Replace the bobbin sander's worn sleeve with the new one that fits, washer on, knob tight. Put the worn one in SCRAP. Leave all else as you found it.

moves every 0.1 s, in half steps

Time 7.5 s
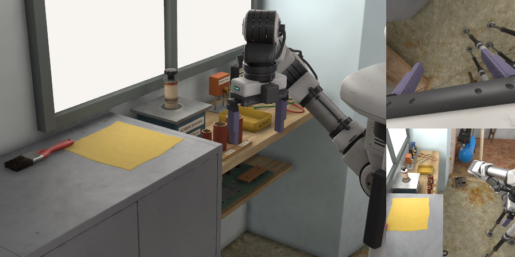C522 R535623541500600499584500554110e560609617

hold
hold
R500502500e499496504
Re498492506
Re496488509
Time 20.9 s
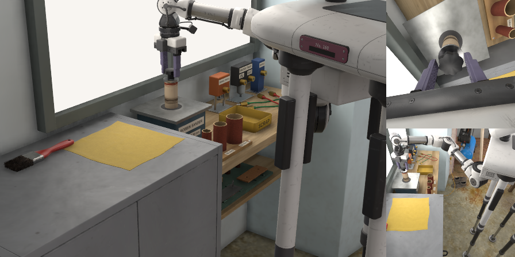C522 R484645729500600500559500419050e568605702

R500500500502618501500
R500500500502618501500
R502500501502620501500
R500500500500620500500e501496498
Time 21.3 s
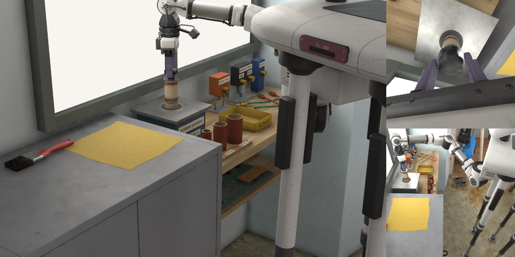C522 R484645729500600500481500402050e569601700

R500500500500618500500
R498500499502618501500e502504501
R500498500502618501500e502504501
R500500500502620501500
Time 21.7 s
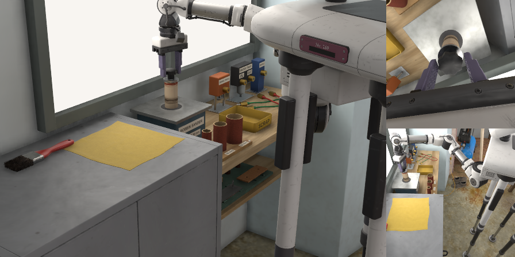C522 R484645729500600500415500447050e569601701

R502500501502620501500e500498500
R500500500502618501500e499502502
R500500500500618500500
R500500500500620500500e497504501
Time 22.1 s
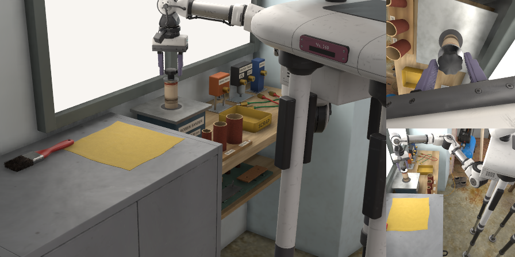C522 R484645729500600500404500527050e568600700

R500500500502620501500
R500502500502618501500
R500498500502618501500e499500502
R500500500500618500500
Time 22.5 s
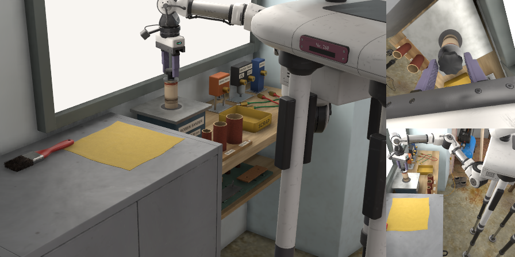C522 R484645729500600500455500589050e568600700

R500502500500612500500
R500500500500574500500
hold
hold
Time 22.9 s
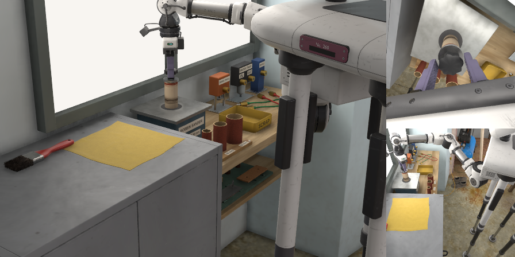C522 R484645729500600500496500600050e568599699

R500500500500500500500
R500500500
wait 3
R501500498500500500460
R501500498500500500460
R500500500500500500460
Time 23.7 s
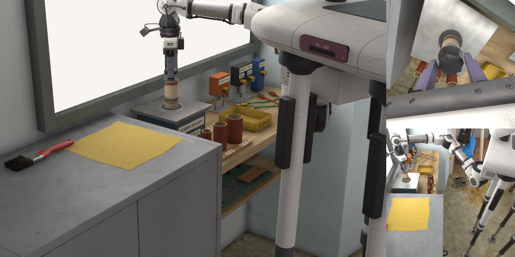C522 R484645729500600500496500600050e568599699

hold
R500500500500500500460
R500500500500500500490
R500500500500476500490e500512504
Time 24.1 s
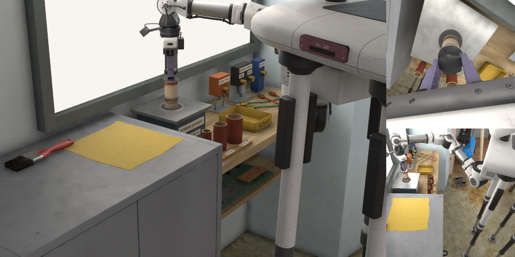C522 R484645729500600500496500600038e568599699

R500500500500432500490
R500500500500396500500
R500500500498382499500
R500500500498380499500
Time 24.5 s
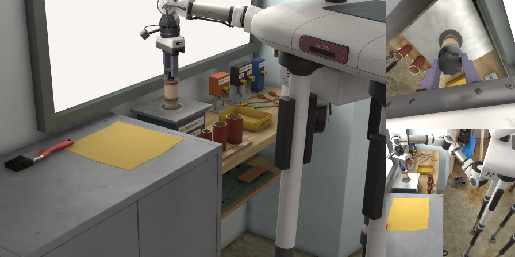C522 R484645729500600500449500586038e569603701

R500500500498382499500
R500500500498382499500
R500500500498382499500
R500500500499380497500
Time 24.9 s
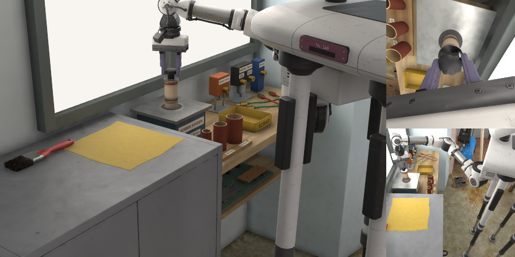C522 R484645729499600501401499510038e569606703

R500500500499380497500
R500500500499380497500
R500500500499382497500
R500500500499382497500
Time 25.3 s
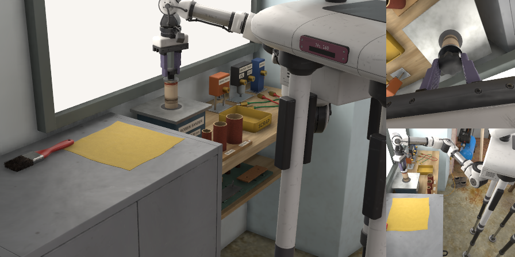C522 R484645729499600500425499434038e569610704

R500500500500380496500
R500500500499380497500e494500500
R500500500499380497500
R500500500501382498500
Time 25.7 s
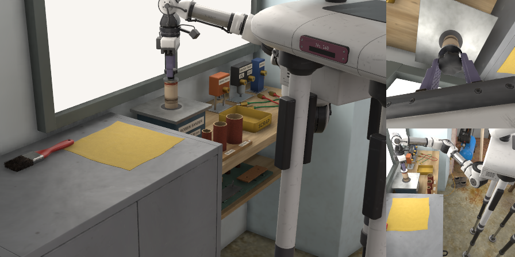C522 R484645729499600500498500400038e568611704

R500500500499380497500
R498500499499380497500
R498500499499380497500e500486496
R500500500499382497500
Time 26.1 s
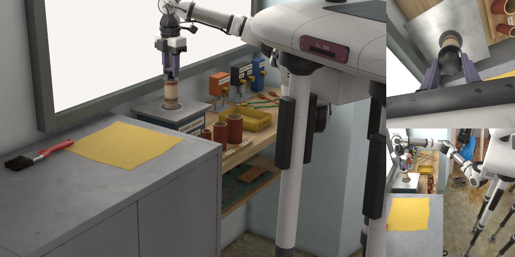C522 R484645729499600500573501431038e568612705

R500500500499382497500
R500500500499380497500
R500500500499380497500e497492497
R500500500499380497500
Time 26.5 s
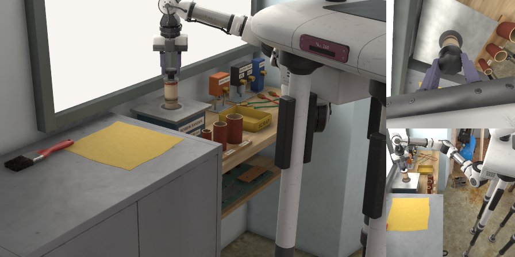C522 R484645729499600500600501507038e568612705

R500500500499382497500
R500500500499382497500
R500500500499380497500
R500500500500404496512
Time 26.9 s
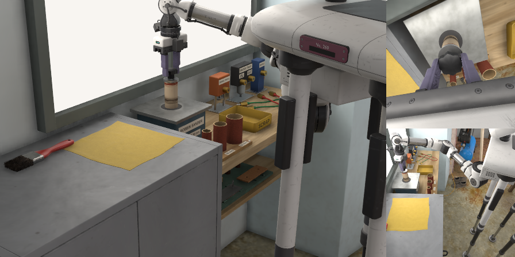C522 R484645729499600500563501578038e568613705

R500500500501450498500
R500500500501486498500
hold
hold
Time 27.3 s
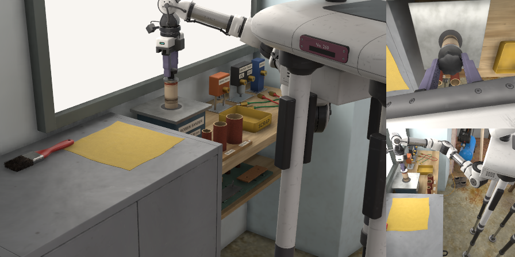C522 R484645729500600500544500590048e567614705

hold
hold
hold
R500500500500546500500
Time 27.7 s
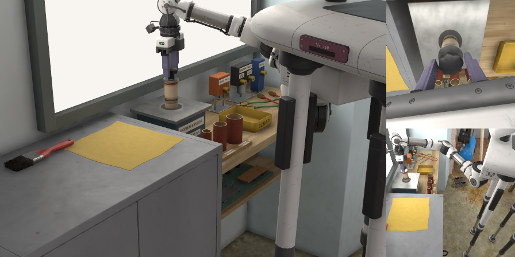C522 R484645729500600500545500589050e567614705

R500500500500592500500
R500500500502616501500
R500500500502618501500e507480494
R500500500502618501500
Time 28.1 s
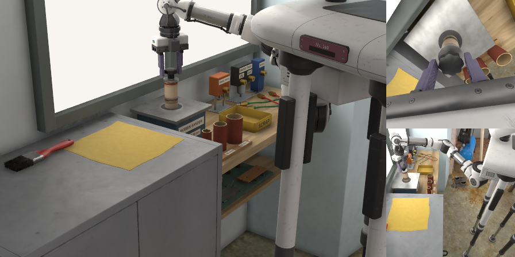C522 R484645729500600500595500530050e567611704

R500498500500620500500
R500498500500620500500
R500500500502618501500
R500500500502618501500
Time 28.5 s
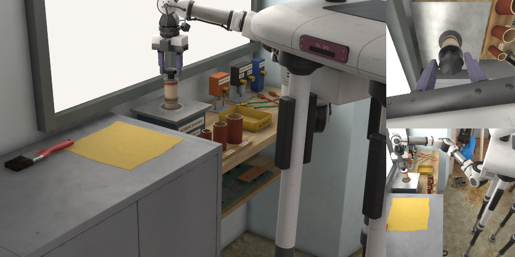C522 R484645729500600500587500450050e568607703

R500500500502618501500
R500500500502620501500
R500500500502620501500
R502500501502618501500
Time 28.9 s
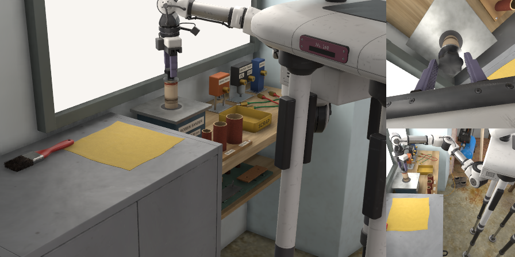C522 R484645729500600500532500405050e568604702

R500500500501618503500
R500500500502618501500
R500500500500620500500e501496498
R500500500500620500500
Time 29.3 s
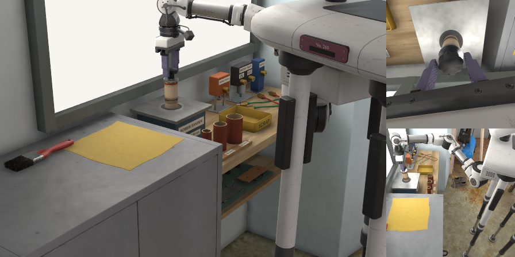C522 R484645729500600500443500418050e568600700

R500500500502618501500e501508503
R500498500502618501500
R501500498502618501500
R502500501502620501500e502500501
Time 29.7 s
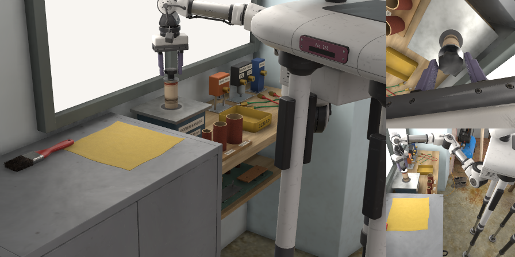C522 R484645729500600500401500486050e569600700

R500500500502620501500
R499502502500620500500e499504502
R500500500500618500500e499506504
R501500498500618500500
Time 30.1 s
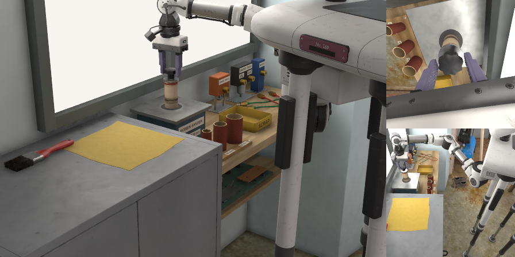C522 R484645729500600500423500564050e568601700

R500500500502618501500
R500498500502620501500
R500500500502612501500
R500500500500574500500
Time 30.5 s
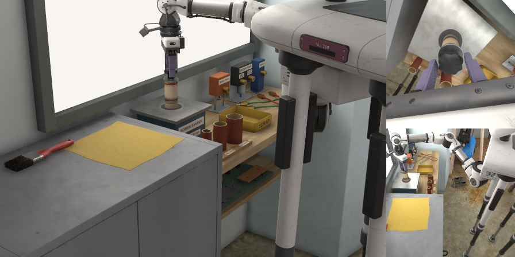C522 R484645729500600500491500600050e569597699

hold
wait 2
R500500500500500500460
R500500500500500500460
R500500500500500500460
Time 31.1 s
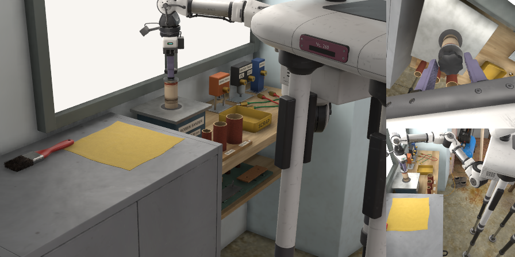C522 R484645729500600500497500600050e568596698

hold
R500500500500500500461
hold
R500500500500474500500
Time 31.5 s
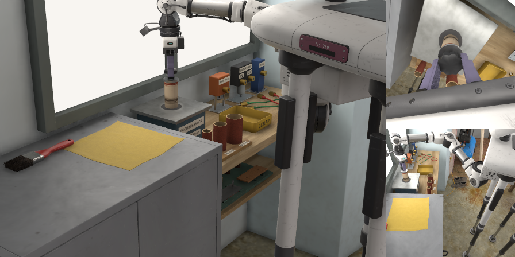C522 R484645729500600500497500600038e568596698

R500500500500430500500
R500500500498396499500
R500500500498384499500
R500500500498382499500
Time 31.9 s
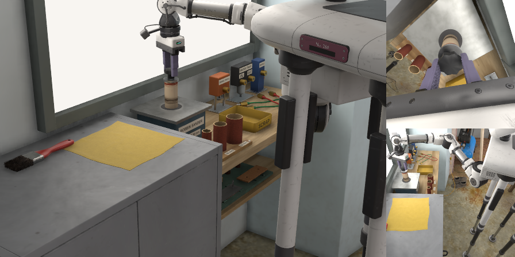C522 R484645729500600500449500586038e569599700

R500500500498382499500e499530513
R500500500498380499500
R500500500498380499500
R500500500499380497500
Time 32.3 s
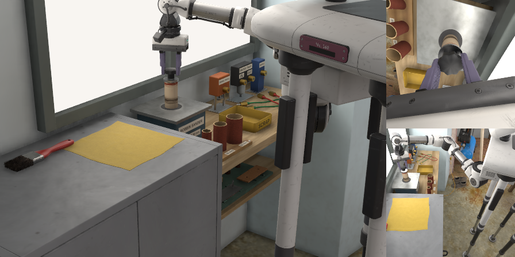C522 R484645729499600501402499520038e569605702

R500500500499382497500
R500500500497382497500
R500500500499382497500
R500500500499380497500
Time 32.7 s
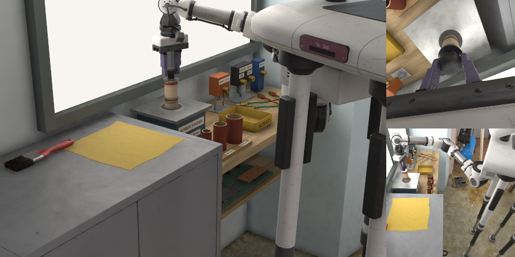C522 R484645729499600500425499434038e569608703

R500500500499380497500
R500500500501380498500
R500500500501382498500
R500500500501380498500e498500499
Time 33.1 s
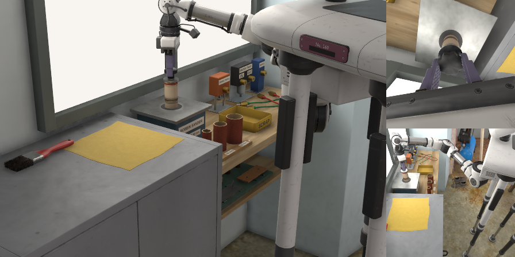C522 R484645729499600500498500400038e568611704

R500500500501380498500
R500500500501380498500
R500500500501382498500
R500500500501382498500e496492499
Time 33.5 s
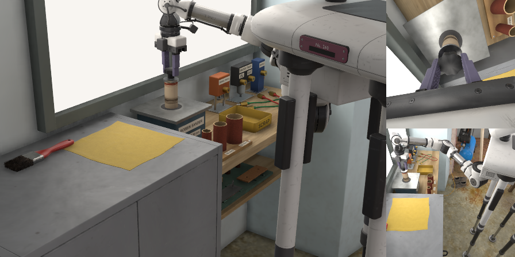C522 R484645729499600500573500431038e567612705

R500500500499380497500e500482494
R500500500499380497500
R500500500499380497500
R500500500499382497500
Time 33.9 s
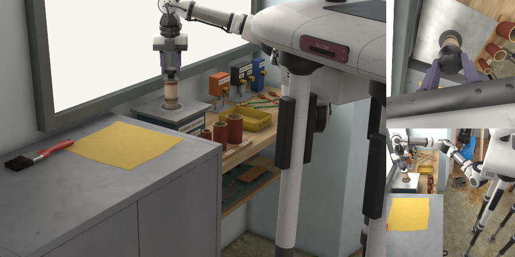C522 R484645729499600500600501507038e568611704

R500500500499382497500e496494499
R500500500499380497500
R500500500499380497500e496496499
R500500500499406497512
